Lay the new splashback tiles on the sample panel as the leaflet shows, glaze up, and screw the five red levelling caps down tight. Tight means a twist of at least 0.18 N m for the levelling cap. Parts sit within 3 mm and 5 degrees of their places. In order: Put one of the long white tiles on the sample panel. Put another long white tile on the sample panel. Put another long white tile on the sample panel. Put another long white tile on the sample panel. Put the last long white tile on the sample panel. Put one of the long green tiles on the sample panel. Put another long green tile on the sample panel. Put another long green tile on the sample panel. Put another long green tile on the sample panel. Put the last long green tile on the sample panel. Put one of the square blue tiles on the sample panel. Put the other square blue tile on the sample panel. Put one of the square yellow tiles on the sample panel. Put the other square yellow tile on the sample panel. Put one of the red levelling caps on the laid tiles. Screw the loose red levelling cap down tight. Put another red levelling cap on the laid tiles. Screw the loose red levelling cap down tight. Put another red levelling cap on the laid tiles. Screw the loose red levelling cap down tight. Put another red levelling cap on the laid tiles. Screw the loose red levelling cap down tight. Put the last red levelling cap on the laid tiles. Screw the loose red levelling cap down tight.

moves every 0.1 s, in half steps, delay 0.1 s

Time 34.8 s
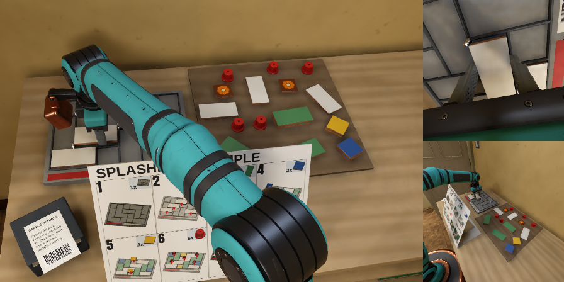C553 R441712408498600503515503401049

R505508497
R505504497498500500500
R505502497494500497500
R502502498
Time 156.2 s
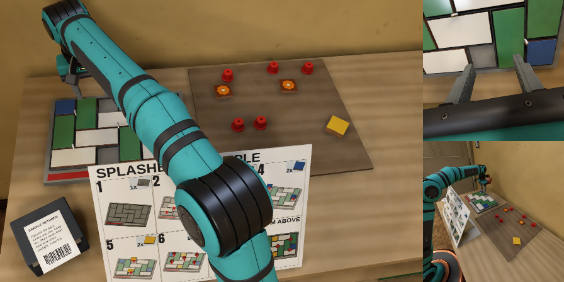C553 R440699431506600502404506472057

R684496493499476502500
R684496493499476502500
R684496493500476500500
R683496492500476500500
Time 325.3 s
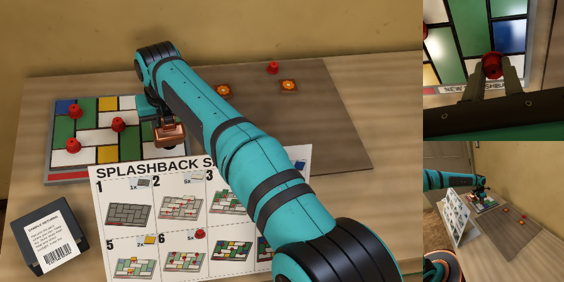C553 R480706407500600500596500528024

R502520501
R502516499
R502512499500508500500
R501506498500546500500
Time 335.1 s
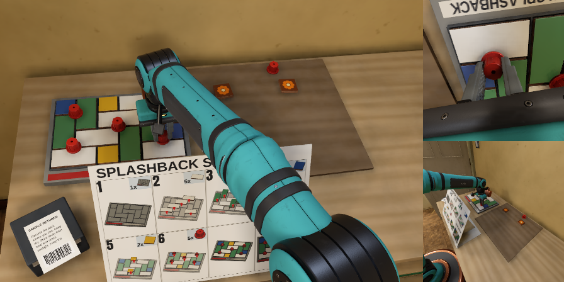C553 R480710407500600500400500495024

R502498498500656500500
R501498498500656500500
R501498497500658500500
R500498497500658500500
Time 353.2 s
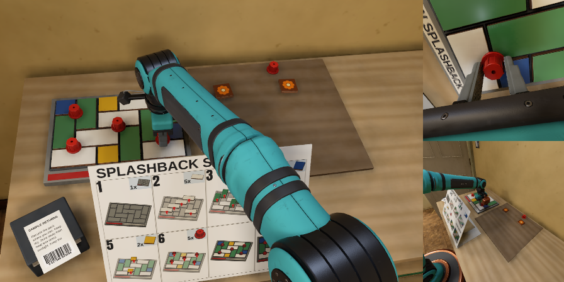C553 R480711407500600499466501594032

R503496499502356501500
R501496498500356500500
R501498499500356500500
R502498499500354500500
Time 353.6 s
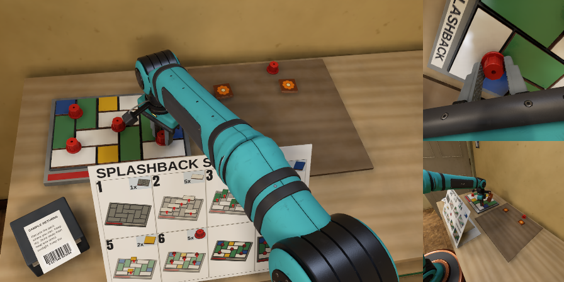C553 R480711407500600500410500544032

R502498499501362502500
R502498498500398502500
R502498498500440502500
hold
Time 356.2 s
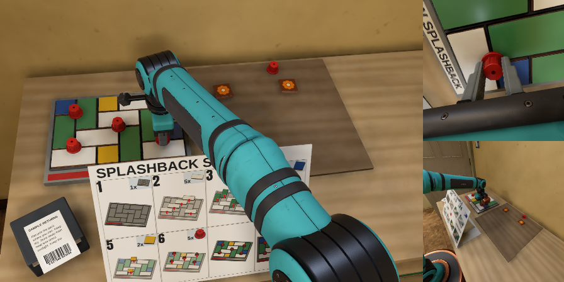C553 R480712407500600500502500600025

R502496498498610500500
hold
R501496497500530500500
hold
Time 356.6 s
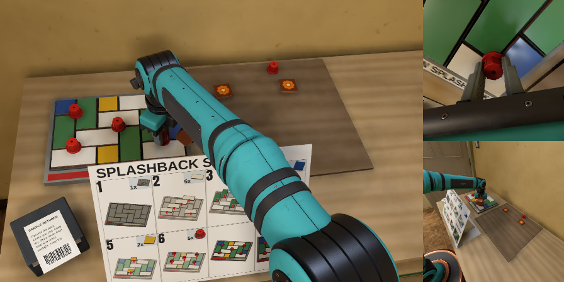C553 R480711407500600500554500584025

hold
hold
hold
hold
hold
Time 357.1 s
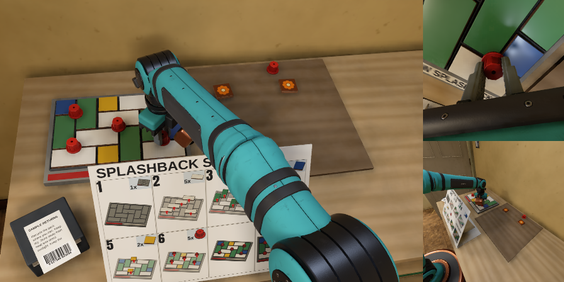C553 R480711407500600500557500582025

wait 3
R501496497500500500515
R501496497500500500511
hold
hold
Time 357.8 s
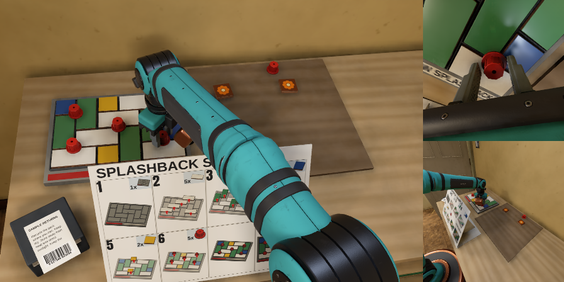C553 R480711407500600500557500582036

hold
R502490499
R502478499
R503452501500498500500
R507430503500494500500
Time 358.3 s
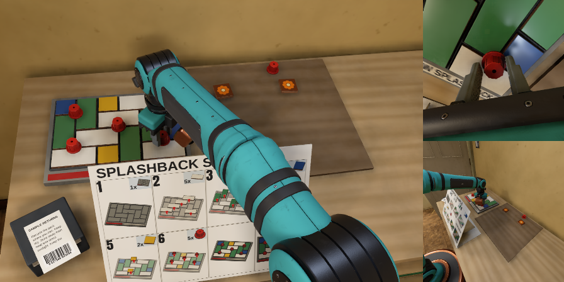C553 R480710407500600500557500582036

R520420515498474501500
R537426530498450501500
R553446547497428502500
R562468555496416502500
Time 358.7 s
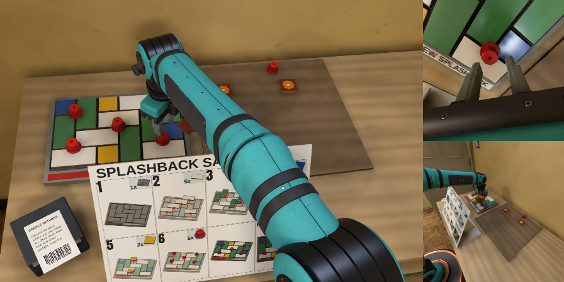C553 R483699410500600499543501590036

R566482559496410502500
R569492559496408501500
R570496560496406499500
R570498560496406498500
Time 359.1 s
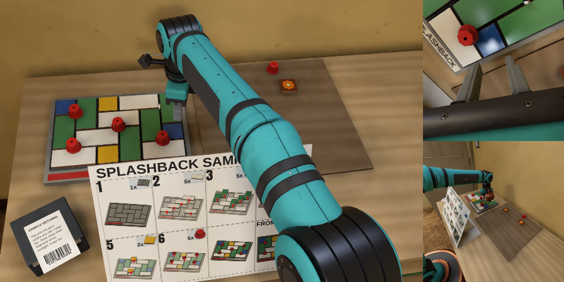C553 R493696419500600497497503600036

R571498561498406498500
R571498561498406498500
R571498562499406497500
R570496560497406496500
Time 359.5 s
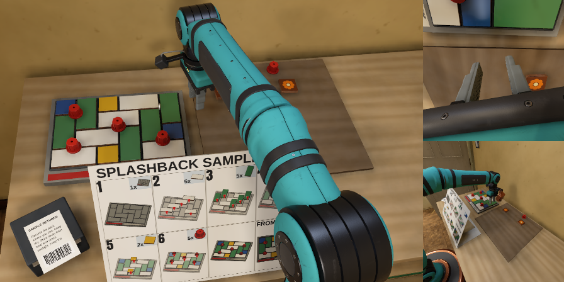C553 R504696429502600495449505586036

R571496560498406496500
R569498561497406497500
R570498561497406497500
R569498562499406496500
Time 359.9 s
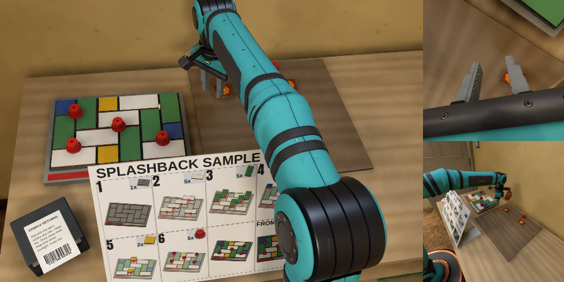C553 R514696438506600496414507551036

R570498563500406496500
R569496562501406496500
R570498564501406496500
R570498564502406496500
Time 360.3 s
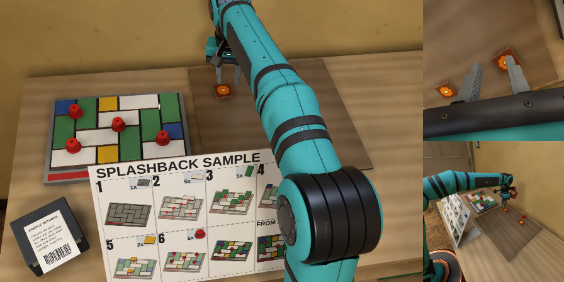C553 R525696448509600499400509503036

R568498562502406496500
R569498564503406494500
R567498563504406495500
R568496564504406495500
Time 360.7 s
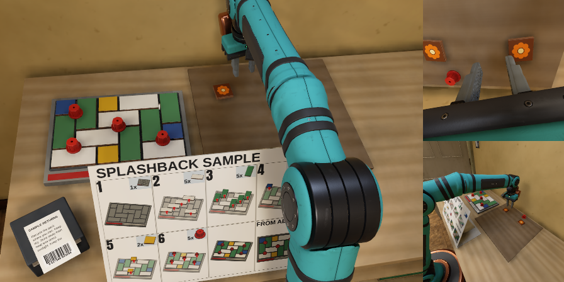C553 R535696458510599505412511455036

R567496563504406498500
R565498563504406498500
R564498564504406499500
R563498562505406496500
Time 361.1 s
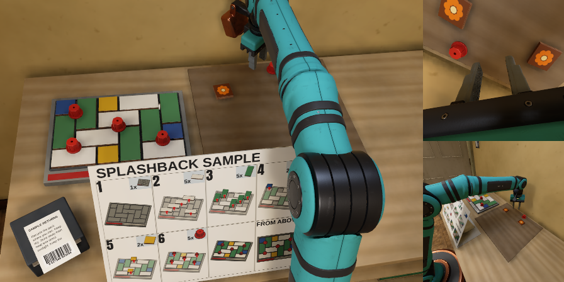C553 R546696468507599511444513418036

R563504560505408497500
R559516557506412498500
R551532548504426499500
R541550538504440499500
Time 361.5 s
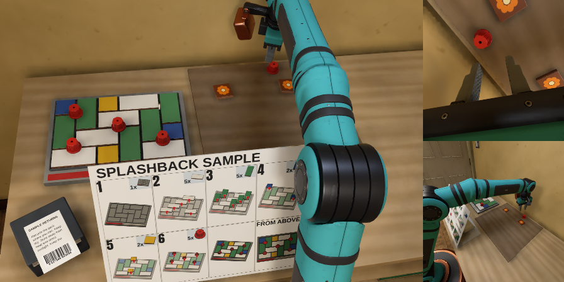C553 R555697478502599516489516402036

R526552525502460500500
R514544512
R506528504
hold
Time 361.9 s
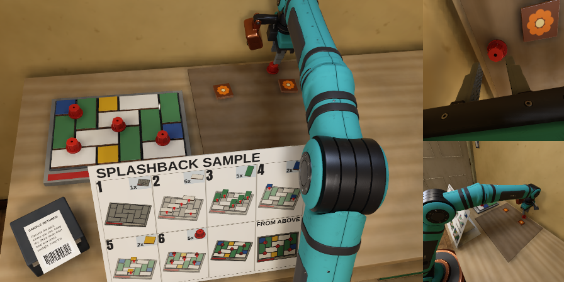C553 R560705482498599517511517402036

hold
hold
hold
hold
hold
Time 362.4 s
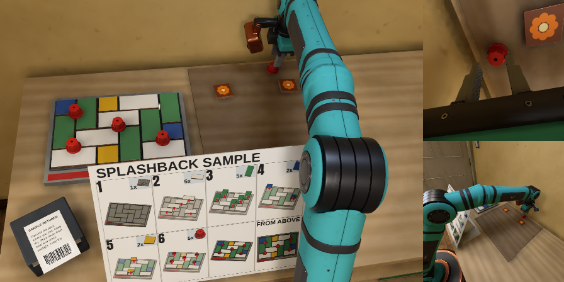C553 R560707482498599517511517402036

R496498498
hold
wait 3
R500506498
R500516500
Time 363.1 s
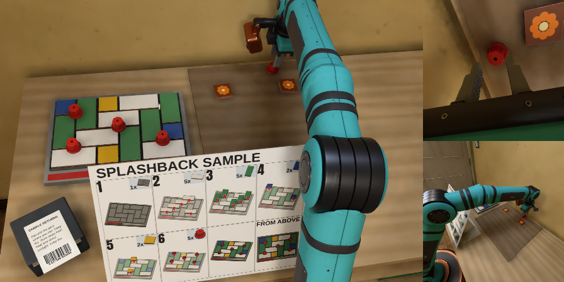C553 R559707482498599517511517402036

R500526500
R498532500
R498532498
R498528498
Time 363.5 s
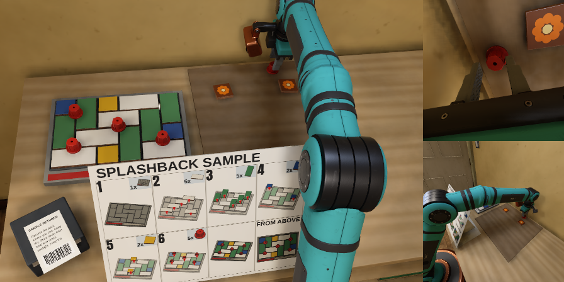C553 R560712483498599517511517402036

R500522498
R500514498
hold
hold
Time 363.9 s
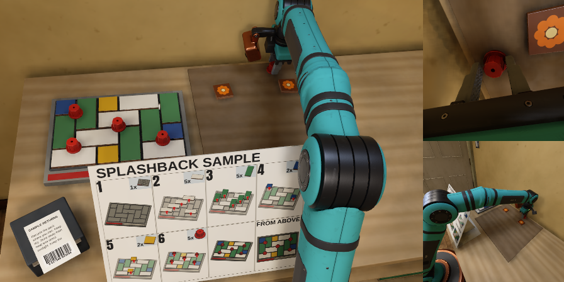C553 R560715483498599517511517402036

hold
R498496498502500500480
hold
hold
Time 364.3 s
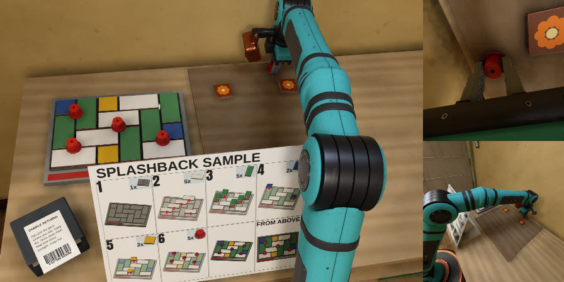C553 R560715482498598517511517402024

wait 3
R498486498
R498470498
R498448498
R498434498
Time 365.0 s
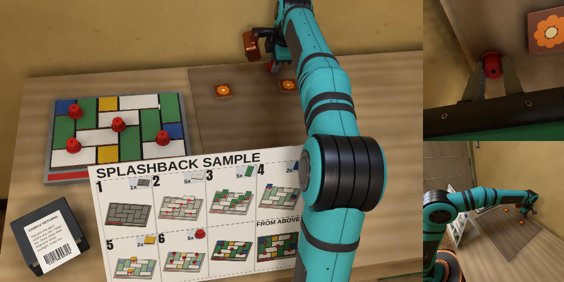C553 R560713483498598517511518402024

R500436498
R500446498
R500464498
hold
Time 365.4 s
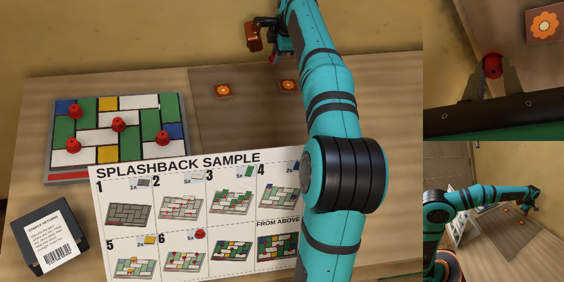C553 R560704483498598518511518402024

R498490498
hold
hold
hold
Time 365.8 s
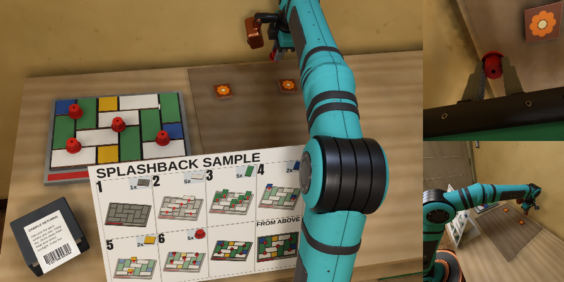C553 R560703483498598517511518402024

R498486498500498500500
R495474495498496500500
R476458485498486500500
R451450470496474500500
R414452450496452497500
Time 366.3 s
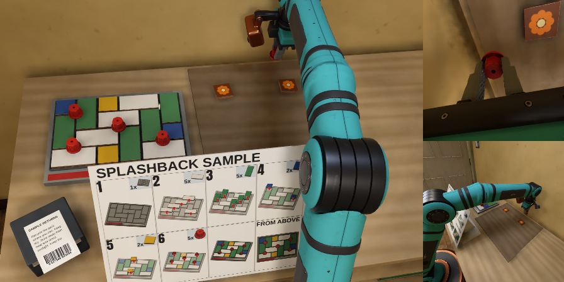C553 R558699482497599517515517403024

R382460431494434497500
R357474417493420496500
R343484409491412497500
R336492406491408496500
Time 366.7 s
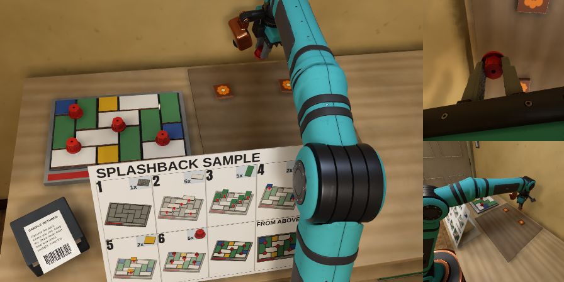C553 R541694472494599512547514413024

R335496402491406495500
R334498403492404494500
R336496402493404493500
R335498403494404492500
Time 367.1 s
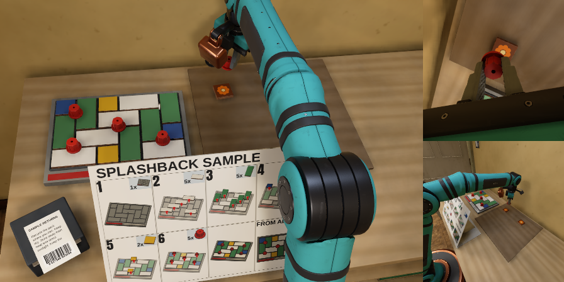C553 R516693458493600505584508446024

R337500406495406491500
R341508407499408492500
R351522413498414492500
R377540428499428494500
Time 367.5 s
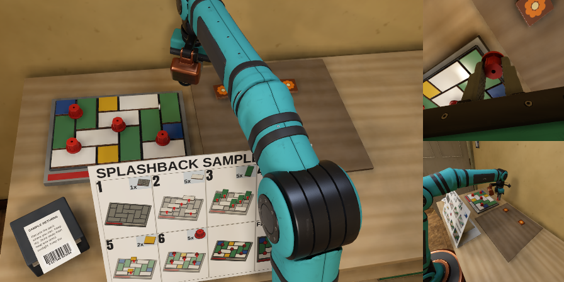C553 R491694444497600501600503493024

R407554446500444494500
R443554465500466498500
R471544481500482500500
R488526489500492500500
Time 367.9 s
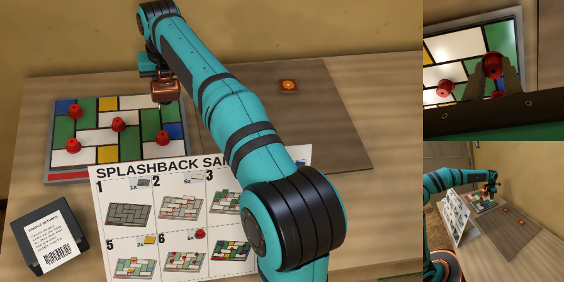C553 R476702435500600500598500522024

R497512495
hold
hold
hold
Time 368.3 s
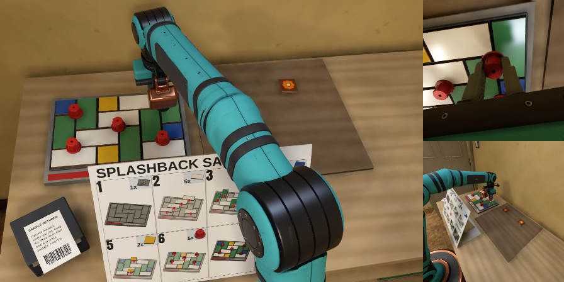C553 R475705435500600500597500524024

hold
hold
R502498499
R504498499
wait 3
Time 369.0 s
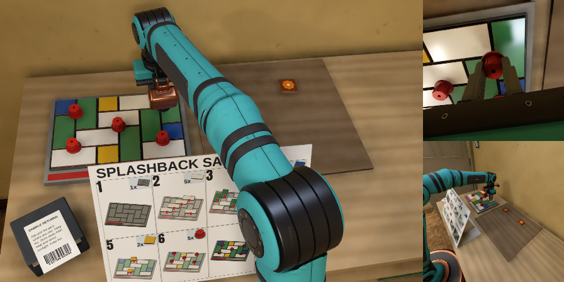C553 R476705435500600500597500524024

hold
R502504500
R502510500
R502518499
R500518498
R500516498
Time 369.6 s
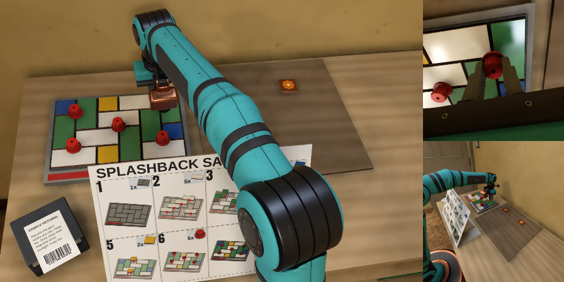C553 R476707435500600500597500524024

R500512498500508500500
R500508498500546500500
R502504499500592500500
R502500498500628500500
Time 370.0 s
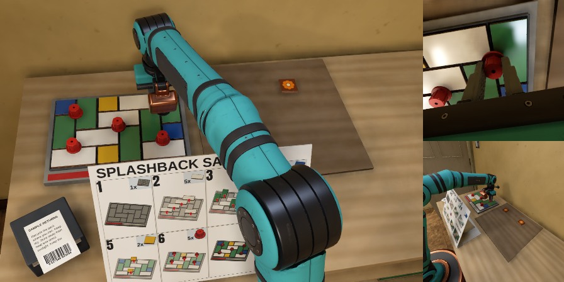C553 R476709435500600500599500513024

R502500498500646500500
R502500498500652500500
R501500497500656500500
R502500499500656500500
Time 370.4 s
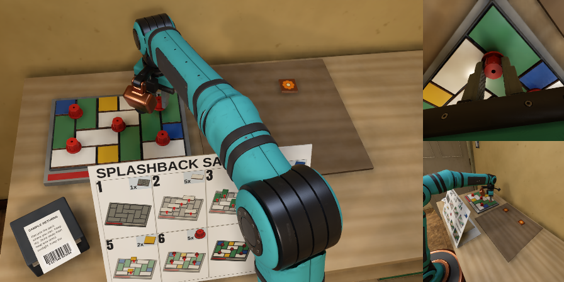C553 R476709435500600500581500441024

R501500499500656500500
R501500498500656500500
R501500498500656500500
R500500498500658500500
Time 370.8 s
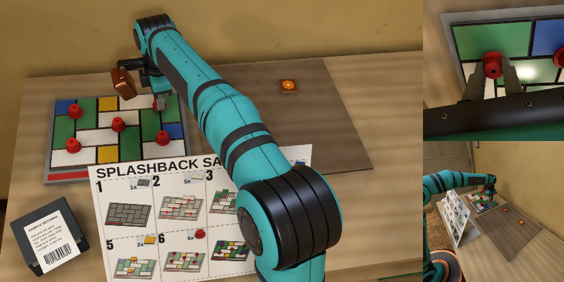C553 R476709435500600500511500401024

R502500498500658500500
R502500498500658500500
R502500499500656500500
R502500499500656500500
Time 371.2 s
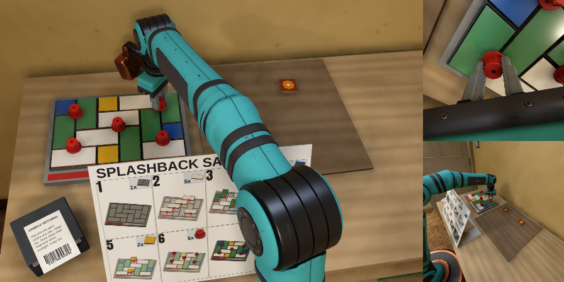C553 R476709435500600500433500426024

R501500499500656500500
R501500498500656500500
R501500498500656500500
R502500498500656500500
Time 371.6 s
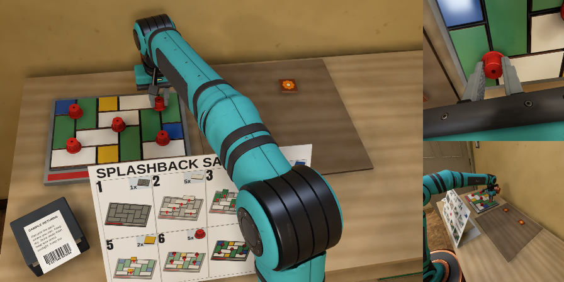C553 R476709435500600500400500499024

R502500500500656500500
R502500499500656500500
R502500499500658500500
R502500499500658500500
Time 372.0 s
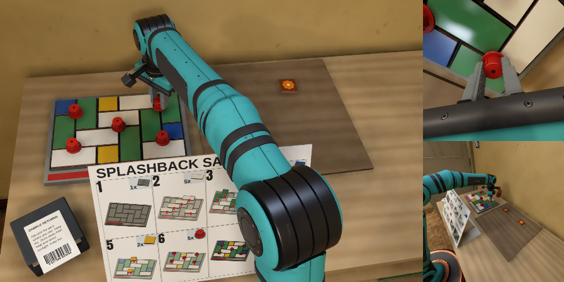C553 R476709435500600500432500574024

R501500498500658500500
R503498499500656500500
R502498498500656500500
R502498498500656500500
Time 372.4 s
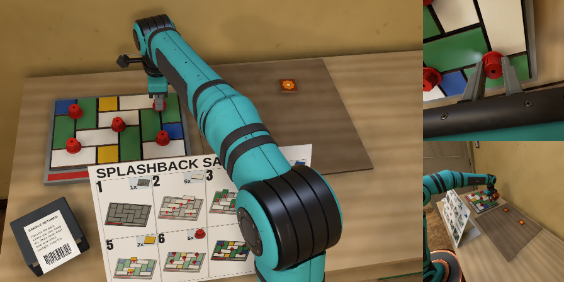C553 R476709435500600500509500600024

R502498498500648500500
R502498499500610500500
R502498499500566500500
hold
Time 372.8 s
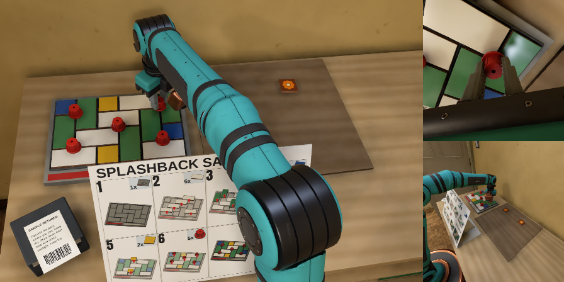C553 R476709435500600500573500568024

hold
hold
hold
R501498498500500500515
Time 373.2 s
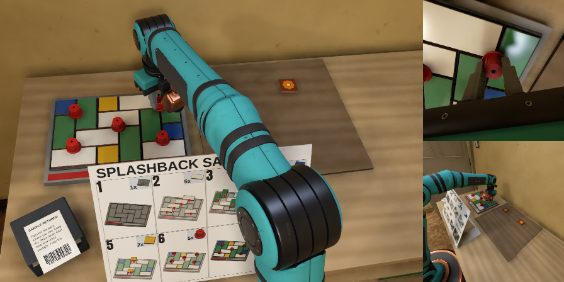C553 R476709435500600500578500562024

R501498498500500500508
hold
hold
R501498498500492500500
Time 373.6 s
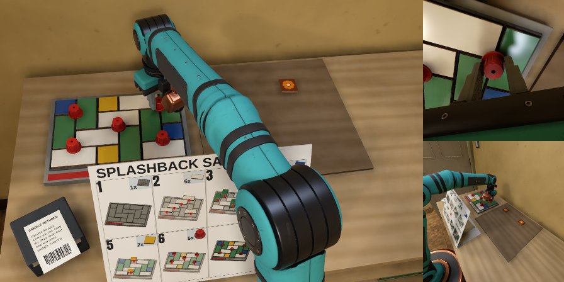C553 R476710435500600500578500562032

R501498498500454500500
R501498498500408500500
R501498499500372500500
R502496499501352502500
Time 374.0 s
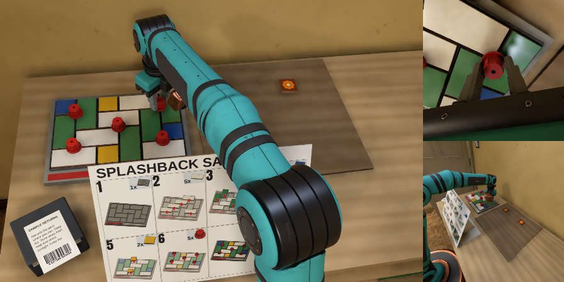C553 R476710435500600500551500586032

R502496499501346502500
R501496497500344500500
R502498498500344500500
R500498498500344500500
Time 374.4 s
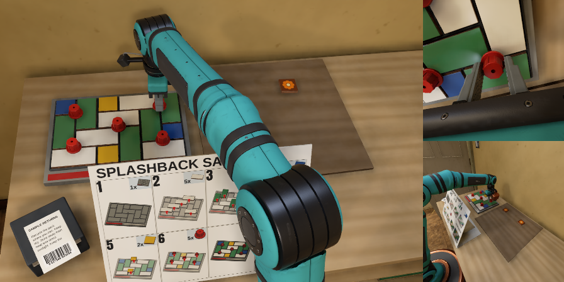C553 R476710435500600500471500596032

R501498498500344500500
R501496498502344501500
R501496498502344501500
R502496499501344502500
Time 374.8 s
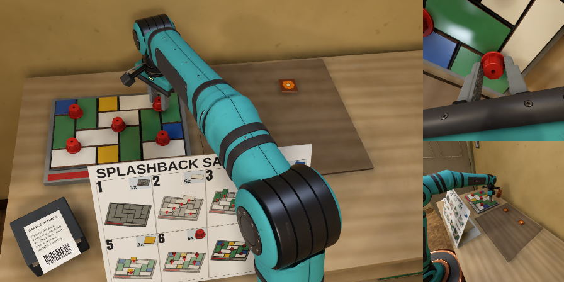C553 R476710435500600500410500543032

R502498499500344500500
R502498500500344500500
R502498498500344500500
R502498498500344502500
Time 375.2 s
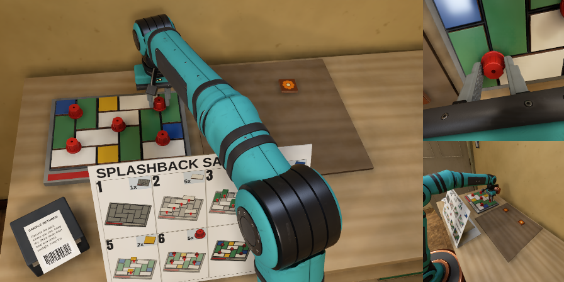C553 R476710435500600500407500462032

R501498498499344502500
R501498498500344500500
R501498499500342500500
R502496499500342500500
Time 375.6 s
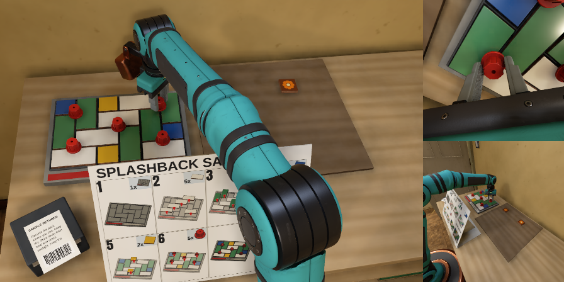C553 R476710435500600500466500406032

R502496499500344500500
R502496500500344500500
R500498498500344500500
R501498498500344500500
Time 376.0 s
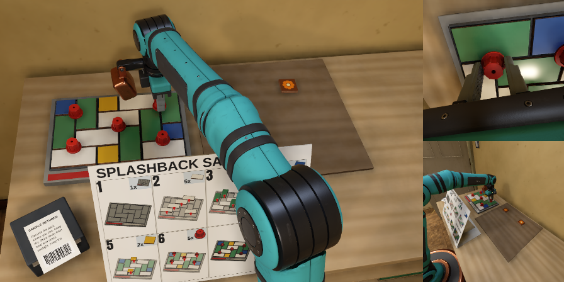C553 R476710435500600500547500412032

R501498498500344500500
R501496498500344500500
R502496499499344498500
R502496499499350498500
